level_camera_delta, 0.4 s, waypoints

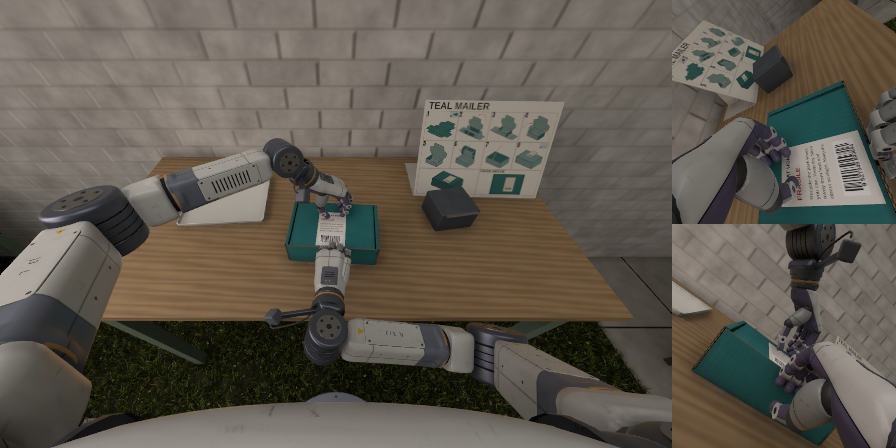R -21 530 326, 4 76 64, 5 -65 76, 17, tips 15 30 124, 21 63 125, 4 61 125, -12 64 121, -27 66 110. L -8 494 454, 0 100 1, -96 1 -29, 29, tips 16 -30 122, 21 -72 125, 3 -75 125, -13 -74 121, -27 -77 109. Base. Head 0 50. Camera 1365, 0 76 64, 100 0 0

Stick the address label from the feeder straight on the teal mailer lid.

R500501501500500500501t500499500m500503500l500500500 L498504466499500501512t499511502i500497501m501501501r500500500l500500500 B500500500
